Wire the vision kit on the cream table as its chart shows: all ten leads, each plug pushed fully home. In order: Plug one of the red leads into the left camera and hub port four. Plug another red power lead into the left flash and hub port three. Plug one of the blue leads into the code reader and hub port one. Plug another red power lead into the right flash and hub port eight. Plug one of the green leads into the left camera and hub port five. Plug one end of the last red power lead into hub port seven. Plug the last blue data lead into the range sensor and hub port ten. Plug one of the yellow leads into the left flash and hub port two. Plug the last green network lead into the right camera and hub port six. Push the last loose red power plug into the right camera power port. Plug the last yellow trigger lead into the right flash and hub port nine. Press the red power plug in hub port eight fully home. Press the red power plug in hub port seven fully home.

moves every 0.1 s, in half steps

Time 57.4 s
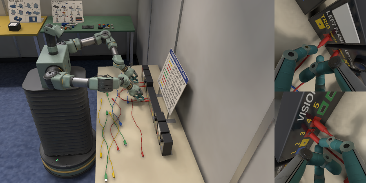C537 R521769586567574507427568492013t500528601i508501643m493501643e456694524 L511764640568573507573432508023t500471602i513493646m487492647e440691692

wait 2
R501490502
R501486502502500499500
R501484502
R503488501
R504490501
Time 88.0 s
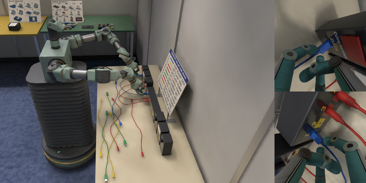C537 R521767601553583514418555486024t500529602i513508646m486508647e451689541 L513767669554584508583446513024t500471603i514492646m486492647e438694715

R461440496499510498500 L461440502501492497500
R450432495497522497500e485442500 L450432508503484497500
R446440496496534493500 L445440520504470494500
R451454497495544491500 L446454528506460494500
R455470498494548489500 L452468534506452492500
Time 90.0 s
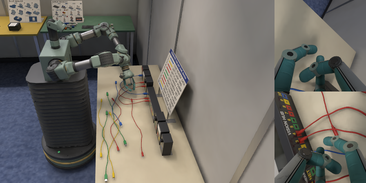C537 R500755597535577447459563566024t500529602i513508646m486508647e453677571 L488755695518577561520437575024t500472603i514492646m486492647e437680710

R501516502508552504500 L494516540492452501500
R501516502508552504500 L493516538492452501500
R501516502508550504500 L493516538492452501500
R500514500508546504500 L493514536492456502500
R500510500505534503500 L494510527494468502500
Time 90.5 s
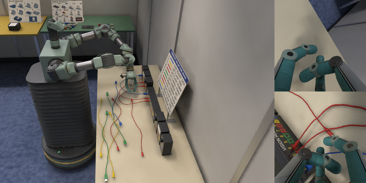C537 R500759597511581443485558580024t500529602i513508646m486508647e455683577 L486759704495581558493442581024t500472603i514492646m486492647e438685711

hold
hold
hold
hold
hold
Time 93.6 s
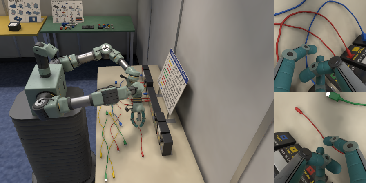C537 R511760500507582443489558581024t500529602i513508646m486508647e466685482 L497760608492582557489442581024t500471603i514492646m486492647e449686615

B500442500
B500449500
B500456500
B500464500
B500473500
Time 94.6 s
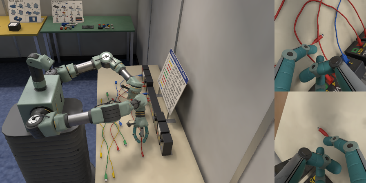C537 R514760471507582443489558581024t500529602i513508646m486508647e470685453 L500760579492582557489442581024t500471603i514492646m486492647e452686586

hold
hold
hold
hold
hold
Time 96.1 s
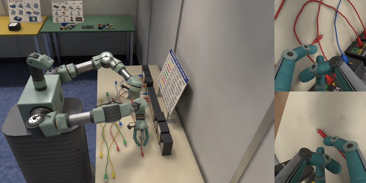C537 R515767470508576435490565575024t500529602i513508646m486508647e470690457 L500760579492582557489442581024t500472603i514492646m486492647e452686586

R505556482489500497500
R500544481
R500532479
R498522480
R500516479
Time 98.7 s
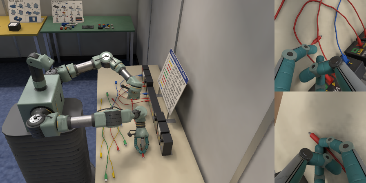C537 R516777465509573433490568573013t500529601i508501644m493501644e471699457 L500760579492582557489442581024t500471603i514492646m486492647e452686586

R498470469 L499488471
R501462445 L502494447
R502468428 L503506430
R503478419 L501520420
R504484421 L502526422
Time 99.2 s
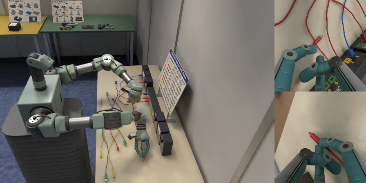C537 R517772453509573433490568573013t500528601i508501644m493502644e471693448 L501761568492582557489442581024t500471603i514492646m486492647e455687579

R502488428 L503526430
R501490439 L501524439
R500490449 L500520449
R500492460 L500514460
R498494473 L498508475
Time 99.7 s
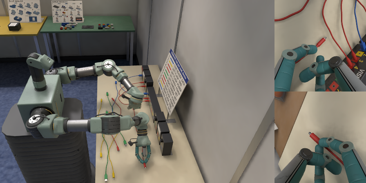C537 R518770443509573433490568573013t500529601i508501644m493502644e471691438 L502765558492582557489442581024t500472603i514492646m486492647e458692570

R498496486
L497500497
hold
hold
hold
hold
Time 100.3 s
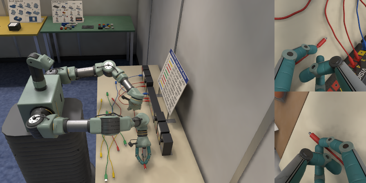C537 R518770441509573433490568573013t500528601i508501644m493502644e470690437 L502766556492582557489442581024t500471603i514492646m486492647e458692568

hold
R496496501
hold
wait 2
L505512503511494501500
L511526507522490503500
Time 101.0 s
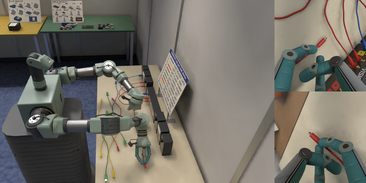C537 R517770441509573433490568573013t500529601i508501644m493502644e470690437 L502767557491580559488441580024t500472603i514492646m486492647e458692568

L512542511527488504500
R498498501 L507546515520492502500
L501540516511496501500
L495532518
L493522519
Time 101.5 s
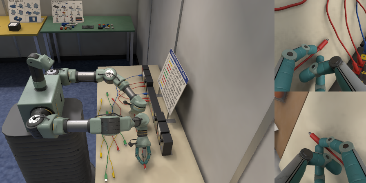C537 R517770441509573433490568573013t500529601i508501644m493502644e470690437 L504775559487573567486432572024t500471603i514492646m486492647e460701559

L492516520
L495510516
L495508512
Li499500501
Li499499502m499498501
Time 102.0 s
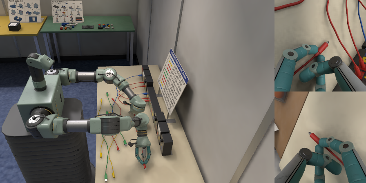C537 R517770441509573433490568573013t500529601i508501644m493502644e470690437 L503776562487573567486432572022t500471603i513494646m487494646e460702561

Li500497503m498495502
Li501494503m498493502
Li503492503m497492503
Li505489502m497490503
Lt500500499i484505491m517506492
Li483506490
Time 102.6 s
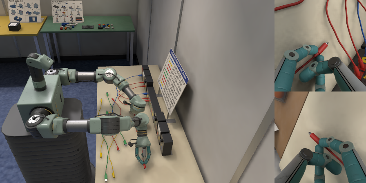C537 R517770441509573433490568573013t500529601i508501644m493502644e470690437 L503776562487573567486432572020t500471602i511493646m489493646e460702561

Li484507491m515507492
Li488502494m511501495
Lt500500501
Li489500495m511499496
hold
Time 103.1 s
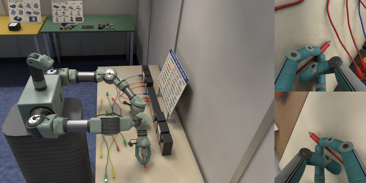C537 R517770441509573433490568573013t500529601i508501644m493502644e470690437 L503777562487573567486432572015t500471602i508497644m491497645e460703561

hold
hold
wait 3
L496498501
L494498502
hold
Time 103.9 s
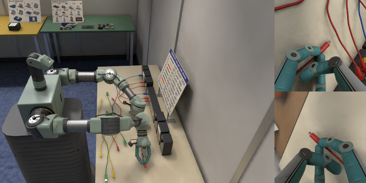C537 R517770441509573433490568573013t500529601i508501644m493502644e470690437 L503777562487573567486432572015t500471603i508497644m491497645e460702561

hold
hold
hold
hold
R497480503 L498480501
R496464508500498500500 L497464499500502500500
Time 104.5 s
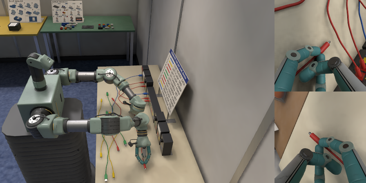C537 R517770441509573433490568573013t500529601i508501644m493502644e470690437 L503777562487573567486432572015t500471603i508497644m491497645e460702562

R497454516500486500500 L499450498500514500500
R495456525500474500500 L498448501498528501500t500500499
R495470531501462502500 L499454504497540503500
R496480535503458501500 L499462509497546503500m509500496
R496490535503456503500 L499472511495548504500i490502494
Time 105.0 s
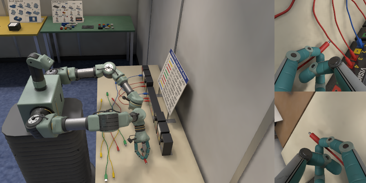C537 R517764445518574435480568571013t500529601i508501644m493502644e469684436 L503769562496574567497433574014t500471602i507496644m493496645e458693567

R496494535503456503500 L501478510495550504500t500500501
R496496533501456504500 L500482506495550504500i490503494
R494498533501456504500 L501482504497550503500
R495496535503458501500 L500484500496548501500
R495496537503458501500 L501486497496548501500
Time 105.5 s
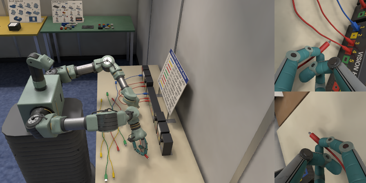C537 R518763452534575443458566562013t500529601i508501644m493502644e468681433 L505765563517576563524435572014t500471603i507496644m493496645e455687576

R495496544503458501500 L502488493494548502500
R495498550503456503500 L501490491495548504500
R493498557503454503500 L502490487495548504500
R492498561503452503500 L501492483497548503500
R491498564503452503500 L502494480496548501500
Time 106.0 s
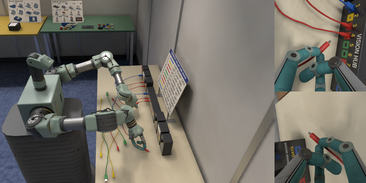C537 R518763462548577457441564549013t500529601i508501644m493502644e467679432 L506763561534578552547438562014t500471603i507496644m493496645e452684584

R492498566503452503500 L503494476496548501500
R492496568503452503500 L505496475494548502500
R491496570503452501500 L504496473495548504500
R491498570503452501500 L507498475495548504500
R496498571503452501500 L507498475497548503500
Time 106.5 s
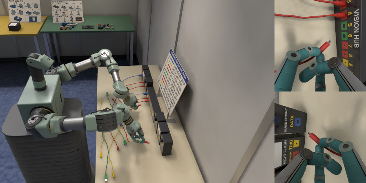C537 R517763477558578478426562525013t500529601i508501644m493502644e467679432 L508763556548581534568441543014t500471603i507496644m493496645e450683591

R498500566503454503500 L510500474496548501500
R504500559503456503500 L515502474496548501500
R513502555503458503500 L524506476494548502500
R522504550503460501500e505518503 L535508478495548504500
R535512543503466501500 L547514483497542503500
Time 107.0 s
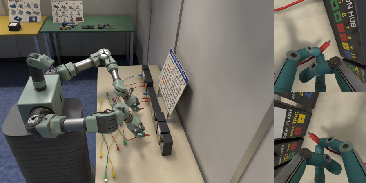C537 R518764490560580497420560503013t500529601i508501644m493502644e468682432 L512764550555582515580443520014t500471603i507496644m493496645e447686597

R545518534501472502500 L555518489498532501500
R547520523 L553522495498518501500
R544516513 L546518500
R529510505 L528510502
L513502500
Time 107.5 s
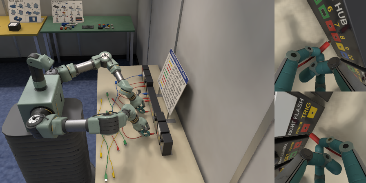C537 R527768495559581504420559493013t500529601i508501644m493502644e469687434 L522768549555583506582444510014t500471603i507496644m493496645e449692597

L502498499
hold
hold
hold
hold
hold
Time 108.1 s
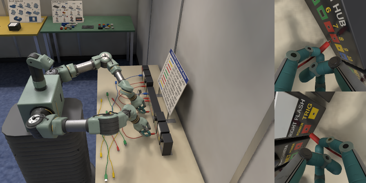C537 R528768495559580505420560493013t500529601i508501644m493502644e469687434 L522768549556583506582444510014t500471603i507496644m493496645e449692596

hold
L497496499
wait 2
R501500497 L502494499
R503502497 L502490499
R505502496 L504490501
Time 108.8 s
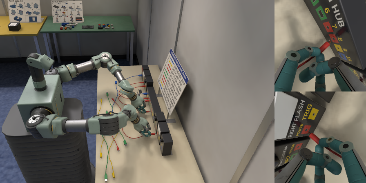C537 R528768495559580505420560493013t500529601i508501644m493502644e469687434 L523768549556583506582444510014t500471603i507496644m493496645e449692596

R506500498 L504492501
R506498498 L506496500
R506496500 L506496500
R509496501 L506498500
R509496501 L507496502
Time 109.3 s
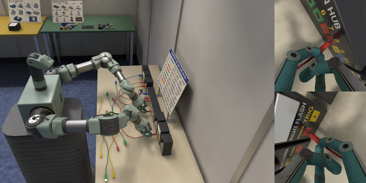C537 R530768494559580505420560493013t500528601i508501644m493502644e470688434 L524767549556583506582444510014t500471603i507496644m493496645e449692596

R506494500499500504500 L505498503502504499500
R506492500499500511500 L505496503
R506490500 L505496503501504497500
R509490501 L509494501
R513492500501500502500 L511494503
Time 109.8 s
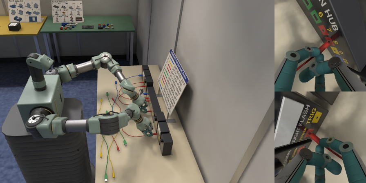C537 R531768495555583504417555493013t500529601i507502644m493503644e470688435 L526767549556583506582444508015t500471603i507495645m493495645e449692596

R515494501 L513494502
L513496502
L511496501
hold
Lt500500499
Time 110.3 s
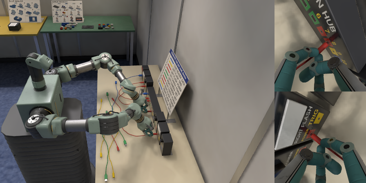C537 R532767495555584504417555493015t500528601i508505645m493506644e470688436 L526767549556583505582444508017t500471603i507492645m493492645e450693595

Lt500501498
hold
R508496499 L507494502
R513494500 L511492503
R517492501t500500501 L518490503
R521492500 L522490503
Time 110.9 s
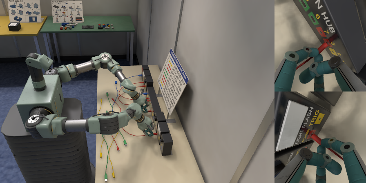C537 R533767495555584504417555493016t500529601i508506645m493507645e470688436 L527767549556583505582444508018t500472601i507491645m493491646e450693595

R521492500 L522492503
Ri490493494m509492493
hold
Rt500500499i490491493
hold
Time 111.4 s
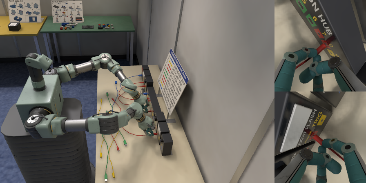C537 R534766495554584504416554493019t500529602i508509646m493509645e470689437 L528766550555583505583444508021t500472601i508489645m492487647e450693594

hold
R508500499 L515494501
R504502499 L520492502
R499502498 L522492503
R497504499 L524492503
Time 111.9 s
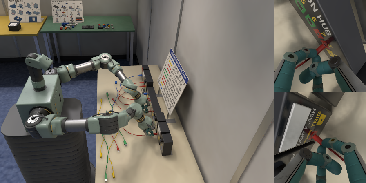C537 R533767495555584504417555493017t500529601i509507645m493507644e470689437 L529766550555583505583445508023t500472601i507488645m491485647e450693594

R496502499 L525492505
R496502499 L525492505t500499502
hold
hold
R497494499
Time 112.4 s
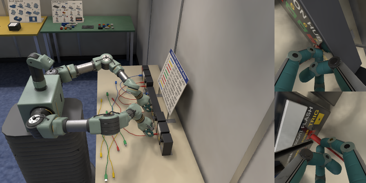C537 R533768495555584504417555493015t500529601i508504645m493504644e470688436 L533766550556583505582444508011t500471603i503499641m493493645e451693593

L496496501t500500499
Lt500501498
hold
Rt500500501 Li510493505m493499501
hold
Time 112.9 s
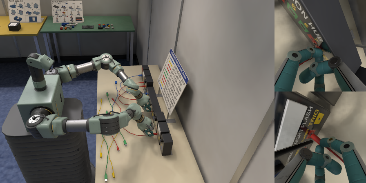C537 R533767495555583504417555493014t500529602i508503644m493503643e470688436 L533765550556582506582443508014t500472601i506497643m492493645e451693593

Lt500500501m493499502
hold
Lt500499502i502499501
hold
hold
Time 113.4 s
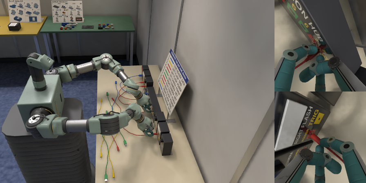C537 R533767495555583504417555493014t500529602i508503644m493503643e470688436 L533765550557582506582443508023t500471602i513493646m487492647e451693593

Lt500500499
Lt500501498
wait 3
Ri506504499m494504499 Lt500499501
Ri509505499m491505499
Lt500499501
R497498499t500500499i507504502m493504502 Lt500500501
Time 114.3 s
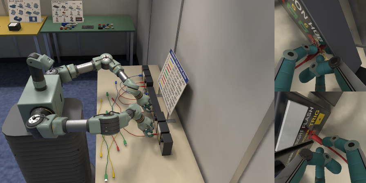C537 R533767495555583504417555493024t500529602i514506643m486507642e470688436 L533765550556582506582443508023t500471602i513493646m487492647e451693593

Rt500499498i501502502m499501503
Ri498500502m502500503
Ri497500502m503499503
Ri497499501
Rt500500501
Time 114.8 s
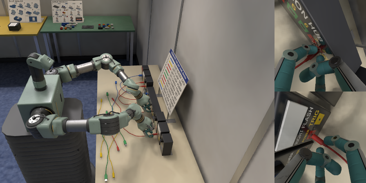C537 R533767495555583504417556493025t500528600i515508646m486508646e470688435 L533765550557582506582443508023t500472603i513493646m487492647e451693593

Rt500501502m501500500
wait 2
L484492497501500497500
L472490497502500493500e494488508
L458492493501500485500
L451498493502498480500
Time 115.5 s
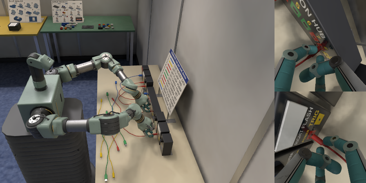C537 R533767495555583504417555493024t500529602i513507646m487508647e470688435 L530764550559580506580441508023t500472603i513493646m486492647e450691595

L453504490501498479500
L460502492502498480500
L475502493
hold
L493498498
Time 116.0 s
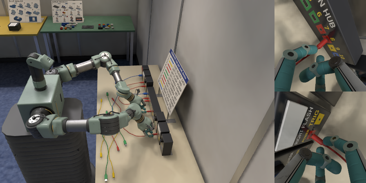C537 R533767495555583504417556493024t500529602i513507646m487508647e470688435 L523765549568573508573432508023t500472603i513493646m486492647e448692598

hold
hold
hold
hold
R496502499501498491500 L503510501499500498500
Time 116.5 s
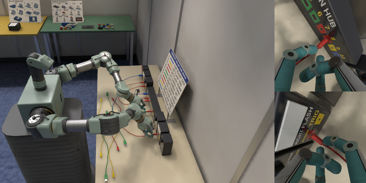C537 R533767495555583504417555493024t500529602i513507646m487508647e470688436 L523765549568573508573432508023t500472603i513493646m486492647e448692598

R491506499502496480500e501506496 L507520502
R491510497502494474500 L511526503
R491510499503494472500 L513520502
L511510501
R496502499503498489500 L504504501
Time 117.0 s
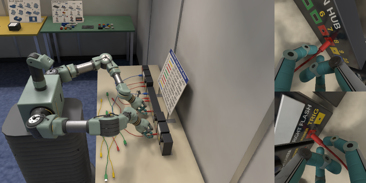C537 R532769495565575507425566492024t500529602i513507646m487508647e470690434 L525769549568573507572431508023t500472603i513493646m486492647e449695597

hold
hold
hold
hold
Li485509492m516509492
hold
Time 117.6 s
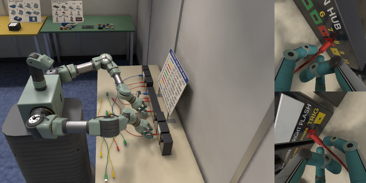C537 R532769495568573508427568492024t500529602i513507646m487508647e470690433 L526769549568573507572431508023t500472603i513493646m487492647e449696597

hold
Li483507490m518508488
Li482505489
Lm518506488
Lt500500499m518504489
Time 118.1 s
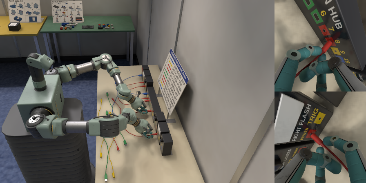C537 R532769495568573508427568492024t500529602i513507646m487508647e470690433 L525770549568573507573432508014t500472603i508499643m492499644e449696597

Lt500500498
Li483503490
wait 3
Ri485491492m515491492
hold
hold
R500498500499500498500i484493491m516493490
